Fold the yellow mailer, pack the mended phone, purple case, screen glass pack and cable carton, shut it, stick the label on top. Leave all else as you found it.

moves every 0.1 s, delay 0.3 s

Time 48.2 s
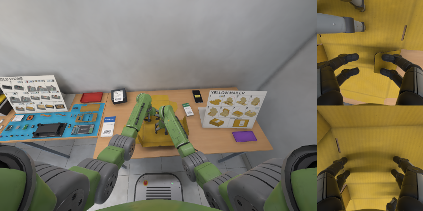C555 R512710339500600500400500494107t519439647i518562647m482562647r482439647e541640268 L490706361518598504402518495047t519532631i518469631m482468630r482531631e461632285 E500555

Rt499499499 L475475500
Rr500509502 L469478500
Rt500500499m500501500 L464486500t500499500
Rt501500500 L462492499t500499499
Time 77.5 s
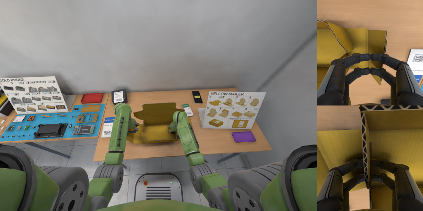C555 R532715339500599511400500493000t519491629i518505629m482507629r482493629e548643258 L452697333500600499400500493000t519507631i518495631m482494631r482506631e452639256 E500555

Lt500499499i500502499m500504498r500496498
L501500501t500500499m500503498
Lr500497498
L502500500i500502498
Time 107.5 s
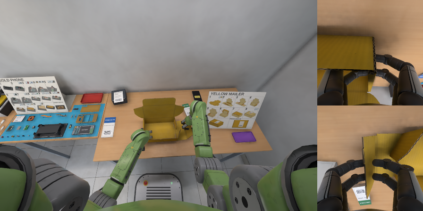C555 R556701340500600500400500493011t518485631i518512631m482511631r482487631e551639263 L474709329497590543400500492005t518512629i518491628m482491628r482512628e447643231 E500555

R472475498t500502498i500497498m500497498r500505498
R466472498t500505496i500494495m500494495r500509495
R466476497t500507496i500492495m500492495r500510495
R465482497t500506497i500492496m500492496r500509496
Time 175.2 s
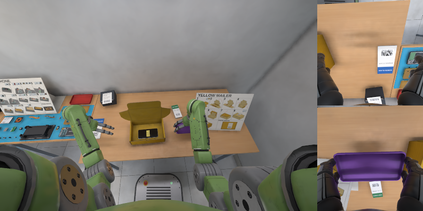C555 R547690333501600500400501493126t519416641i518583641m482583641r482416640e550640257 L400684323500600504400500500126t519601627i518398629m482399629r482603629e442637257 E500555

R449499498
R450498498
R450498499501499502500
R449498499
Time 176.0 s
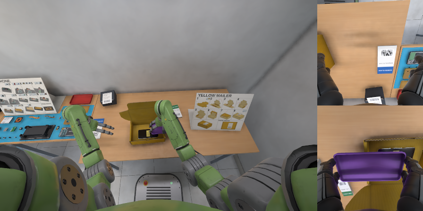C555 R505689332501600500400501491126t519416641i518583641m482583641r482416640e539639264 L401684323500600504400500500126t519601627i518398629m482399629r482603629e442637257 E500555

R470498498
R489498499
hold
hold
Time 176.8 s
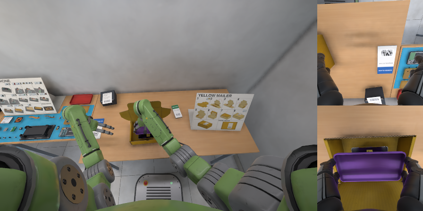C555 R481689332500600500400500491126t519416641i518583641m482583641r482416640e528635271 L401684323500600505400500500126t519601627i518398629m482399629r482603629e442637257 E500555

R502542499
R502537499501499501500
R502529499
R502521499
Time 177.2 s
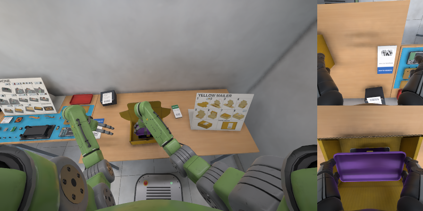C555 R481696332500600499400500491126t519416641i518583641m482583641r482416640e528636271 L401684323500600505400500500126t519601627i518398629m482399629r482603629e442637257 E500555

R501516499
R501513498t500510504i500484506m500485506r500516506
R501508499t500503502i500495503m500495503r500505503
Rt500499500i500501500m500501500r500499500
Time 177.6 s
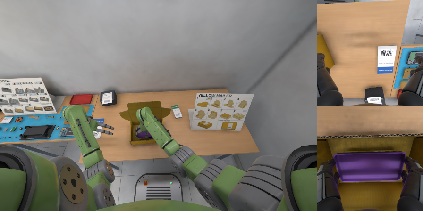C555 R481708332500600500401500490126t519416641i518583641m482583641r482416640e528638271 L401684323500600505400500500126t519601627i518398629m482399629r482603629e442637257 E500555

Rt500499499i500501499m500501499r500499499
Rt500499498i500501498m500501498r500499498
Rt500498498i500502498m500502498r500498498
Rt500495496i500507495m500506496r500494496
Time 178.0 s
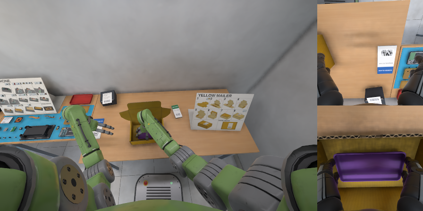C555 R481712332500600500401500490126t519415640i518585641m482585640r482415640e528638271 L401684323500600505400500500126t519601627i518398629m482399629r482603629e442637257 E500555

Rt500495496m500506496r500494496
Rt500496498i500504497m500504497r500497498
hold
hold
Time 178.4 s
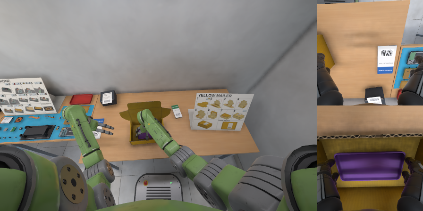C555 R481712332500600500401500490126t519412637i518588638m482587638r482412637e528638271 L401684323500600505400500500126t519601627i518398629m482399629r482603629e442637257 E500555

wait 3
R501477499 L495501505500486500500
R501455499 L489503511500473500500
R503446499 L486503514499467499500
R508451499t500499498i500502499m500502499r500498499 L486503513499466499500
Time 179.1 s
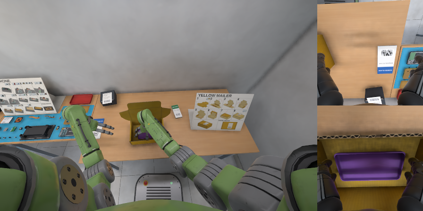C555 R481712332500600500401500490126t519408635i518592635m482591635r482409635e528638271 L401684323500600505400500500126t519601627i518398629m482399629r482603629e442637257 E500555

R520463500t500493493i500508495m500508495r500491495 L485503513500466500500
R533476501t500491492i500511494m500511494r500489494 L486503514500466500500
R544487502500500499500r500492495 L486503514500466500500
R550493503m500504497 L487503513500466500500
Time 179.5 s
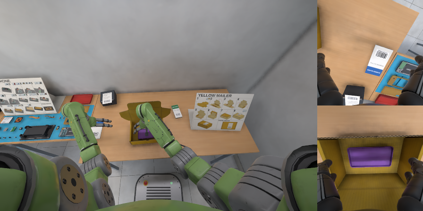C555 R483693332499600501401499490126t519408635i518592635m482592635r482409635e530637270 L395686328500600503409501458126t519601627i518398629m482399629r482603629e438635263 E500555

R554496502r500499499 L486503513500466500500
R554496502500501499500i500499500 L486503513500467500500
R553496502501501499500 L486504514500466500500
R553497502 L487505513500467500500
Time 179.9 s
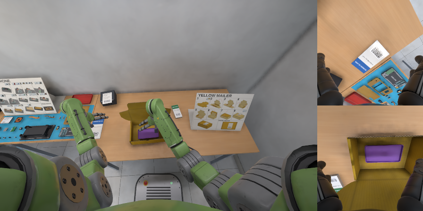C555 R498686333499600501401499490126t519400627i518603629m482602629r482398629e537638266 L389688334499600502440501420126t519601627i518398629m482399629r482603629e433632269 E500555

R553497502 L489509511500470500500
R553496502 L491513508500476500500
R553495503501500499500 L495519505500486500500
R550497502 L497524502
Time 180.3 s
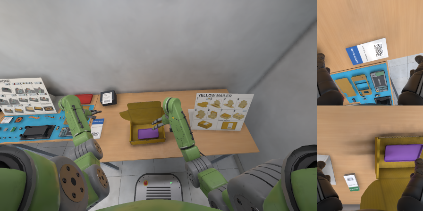C555 R520685335499600503400499490126t519399627i518602629m482602629r482398629e544639262 L383690340500600500484500401126t519601627i518398629m482399629r482603629e427628276 E500555

R533498500 L499529500
R514499499 L500529499501500501500
L501519499
hold
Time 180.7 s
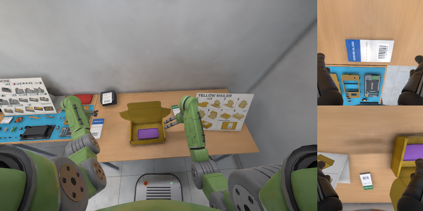C555 R540683336499600503400499490126t519399627i518602629m482602629r482398629e549639259 L380698343500600499507499400126t519601627i518398629m482399629r482603629e424626280 E500555

hold
hold
hold
hold
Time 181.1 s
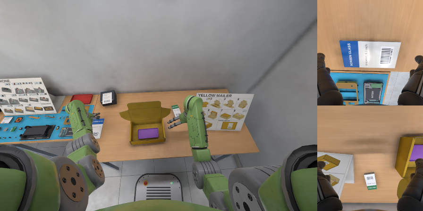C555 R544683336500600503400500490126t519399627i518602629m482602629r482398629e550639259 L380706343500600500508500400126t519601627i518398629m482399629r482603629e424627281 E500555

hold
L502499499
hold
hold
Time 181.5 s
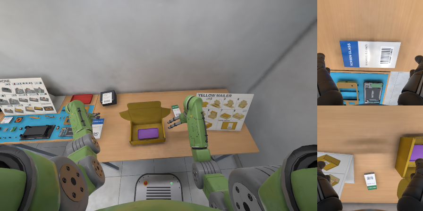C555 R543683336500600503400500490126t519399627i518602629m482602629r482398629e549639259 L380706343500600500507500400126t519601627i518398629m482399629r482603629e424627281 E500555

hold
L501511499
L501522499
L501524499
L500517500
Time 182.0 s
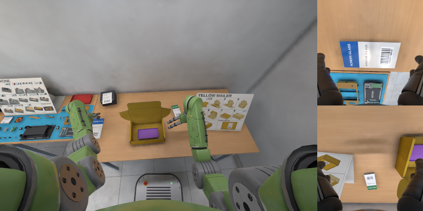C555 R543683336500600503400500490126t519399627i518602629m482602629r482398629e549639259 L380706343500600500507500400126t519601627i518398629m482399629r482603629e424628281 E500555

L501513499
L501510499
L501506499
L501501499500500500500
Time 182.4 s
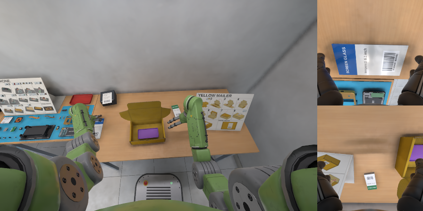C555 R544683336500600503400500490126t519399627i518602629m482602629r482398629e550639259 L380715343500600500507500400126t519601627i518398629m482399629r482603629e423627283 E500555

hold
Lt500497503i500503502m500503502r500496502
Lt500495505i500506504m500506504r500494504
Lt500495504r500495503
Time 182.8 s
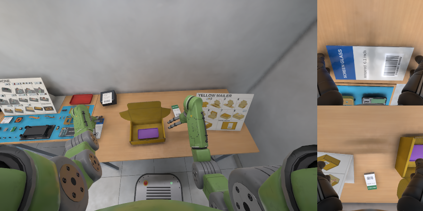C555 R543683336500600503400500490126t519399627i518602629m482602629r482398629e549639259 L380718343500600500507500400126t519601627i518398629m482399629r482603629e422627284 E500555

Lt500495504i500505503m500506503r500494503
Lt500493505i500505503m500506503r500494503
Li500505503m500506503r500494503
Lt500495504i500505503m500506504r500495504
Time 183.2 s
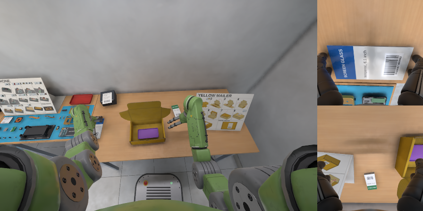C555 R543683336500600503400500490126t519399627i518602629m482602629r482398629e549639259 L380718343500600500507500400126t519596631i518402631m482403632r482598631e422627284 E500555

Lt500495504i500505503r500494504
Lt500495504i500505503m500506504
Lt500497502i500505503m500505503r500496502
Lt500498501m500500499r500501499
Li500505504
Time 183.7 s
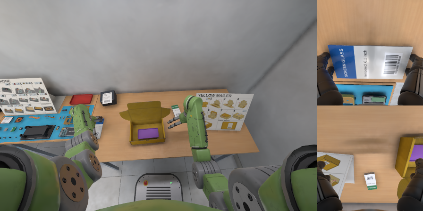C555 R543683336500600503400500490126t519399627i518602629m482602629r482398629e549639260 L380717343500600500507500400126t519593635i518406634m482407634r482593635e421627285 E500555

hold
Lm500499500
Li500503502
Lt500495503i500501500m500504503r500496503
Lt500491505i500508504m500513506r500489506
Lt500486507i500516508m500520509r500481509
Lt500485507i500518509m500520509r500480509
Lm500519509r500482509
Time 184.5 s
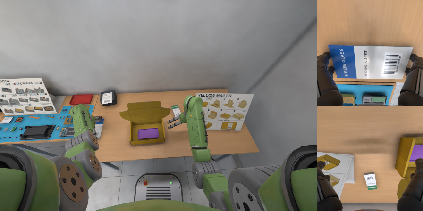C555 R543683336500600503400500490126t519399627i518602629m482602629r482398629e549639260 L380717343500600500507500400126t519593634i518407635m482407635r482593634e421627284 E500555

hold
Lt500488506m500519509
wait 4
L501493498
L502482498
L502468499
L506460499500502500500e508502492
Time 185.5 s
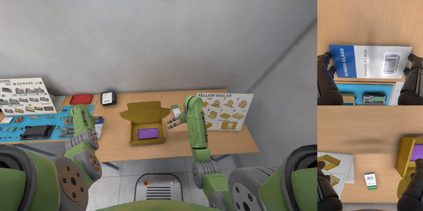C555 R543683336500600503400500490126t519399627i518602629m482602629r482398629e549639260 L379717344500600500507500400126t519590636i518409636m482410636r482590636e421627285 E500555

L516462500500512500500e511504492
L526470501500523500500
L534477503499530500500
L539481504499533499500
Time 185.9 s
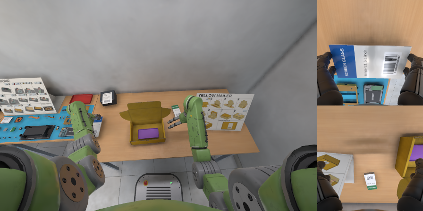C556 R544683336500600503400500490126t519399627i518602629m482602629r482398629e550639259 L381706343500600500507500400126t519589636i518410636m482410636r482590636e425628280 E500555

R501500500 L541482504499534499500
L540483502500534499500
L537484496500534500500i500516508m500519509r500485507
L532487487499532500500
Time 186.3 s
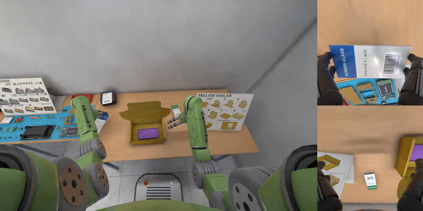C555 R543683336500600503400500490126t519399627i518602629m482602629r482398629e549639259 L393696344499600500469500405126t519589636i518410636m482410636r482590636e432630277 E500555

L525491474499526499500
L518494463499519499500
L517498459500515499500
L521499464500514499500
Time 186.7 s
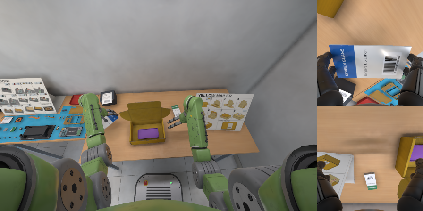C556 R544683336500600503400500490126t519399627i518602629m482602629r482398629e549639259 L408690343499600500429499430126t519589636i518410636m482411636r482590636e439633271 E500555

L531500476499513499500
L541500489499511500500
L549501499499509500500
L553501503499509500500e508502495
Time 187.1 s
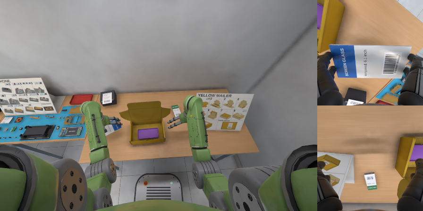C555 R544683336500600503400500490126t519399627i518602629m482602629r482398629e549639260 L416688329500600501414500449126t519589636i518410636m482411636r482590636e446636257 E500555

L554500505500510499500e506502499
L554500505500510499500e506501502
L554499505500510499500e506498505
L554500505500509499500e507498508
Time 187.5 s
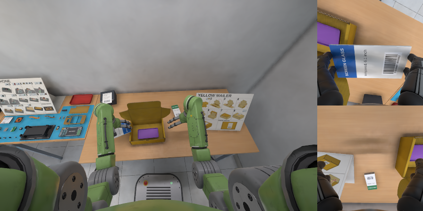C555 R543683337500600503400500490126t519399627i518602629m482602629r482398629e549639260 L434688327499600500408499462126t519589636i518410636m482411636r482590636e450636252 E500555

L554499506500509499500e508498511
L554500506500510499500e509498513
L554499506500510499500e511498515
L551500504500509499500e512498515
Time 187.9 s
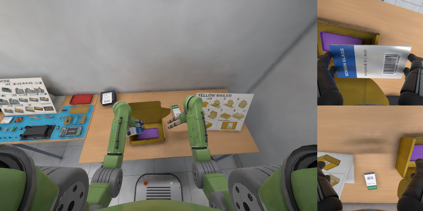C555 R543683336500600503400500490126t519399627i518602629m482602629r482398629e549639260 L456688329499600500403499475126t519589636i518410636m482411636r482590636e452636253 E500555

L533499502e508498511
L514499501500502498500e503499505
Le500500501
L499500499
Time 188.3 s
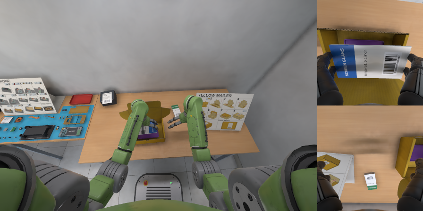C555 R543683336500600503400500490126t519399627i518602629m482602629r482398629e549639260 L478688331498600500401498488126t519589636i518410636m482411636r482590636e457635258 E500555

L498502499
L499517499
L499532500
L499538500
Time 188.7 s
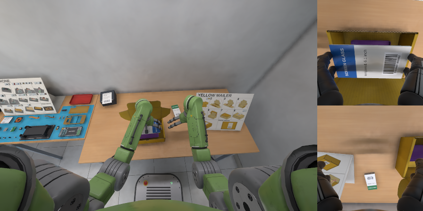C555 R543683336500600503400500490126t519399627i518602629m482602629r482398629e549639260 L481688332500600500400500490126t519589636i518410636m482411636r482590636e457635259 E500555

L499536499
L499527499
L499519499
L499513499
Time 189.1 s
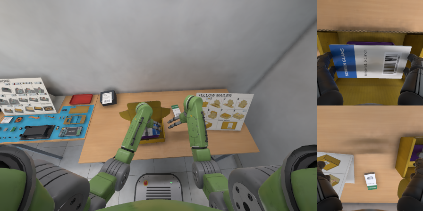C555 R543683336500600503400500490126t519399627i518602629m482602629r482398629e549639260 L481699332500600499400500490126t519589636i518410636m482411636r482590636e457637259 E500555

L500512498t500491505i500513507m500514507r500490506
L500507499t500497502i500504503m500505503r500497502
Lt500500499i500499500m500499500r500500499
Lt500501499i500499499m500498499r500501499
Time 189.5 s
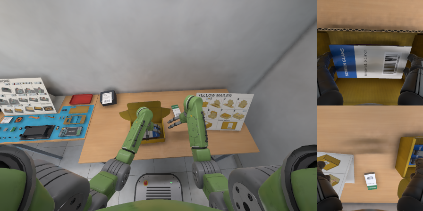C555 R543683336500600503400500490126t519399627i518602629m482602629r482398629e549639260 L481708332500600499400500490126t519589636i518410636m482411636r482590636e457639259 E500555

Lt500502498i500499498m500498499r500502499
Lt500502498i500498498m500498499r500502499
Lt500506495i500493495m500494496r500506497
Lt500506495i500492495m500493496r500506496
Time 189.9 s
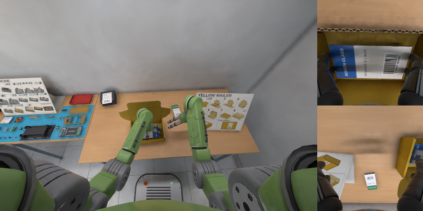C555 R543683336500600503400500490126t519399627i518602629m482602629r482398629e549639260 L481710332500600500400500490126t519591635i518408635m482408635r482592635e457640259 E500555

Li500494497r500505497
Lm500497498r500503498
hold
Lt500501500
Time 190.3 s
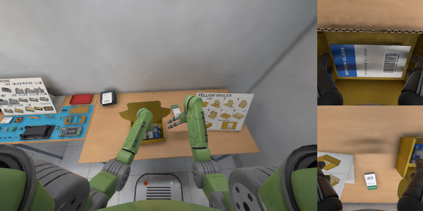C555 R543683336500600503400500490126t519399627i518602629m482602629r482398629e549639260 L481710332500600500400500490126t519597630i518404632m482403632r482597632e457640259 E500555

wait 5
L499500499
hold
L499500499
hold
hold
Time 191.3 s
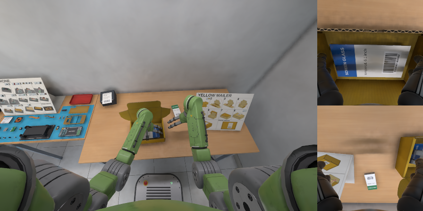C555 R543683336500600503400500490126t519399627i518602629m482602629r482398629e549639260 L481710332500600500400500490126t519599629i518400630m482400630r482599630e457640259 E500555

R497477499500513501500t500506505i500494504m500493504r500507504 L500477500
R495456499500525501500t500511510i500488508m500487508r500513508 L499455500t500502498i500498498m500498498r500503498
R494448503500532500500t500512510i500487509m500487509r500513508e498473514 L496445499e500494501
R494455507499532500500t500512509i500488507m500488508r500512508 L491450497i500498498
R495464517499531501500t500506504i500491505m500494504r500507505 L481457497502501501500
R496475526499529501500t500505503i500493505m500493504r500505504 L469465495505502501500m500497498
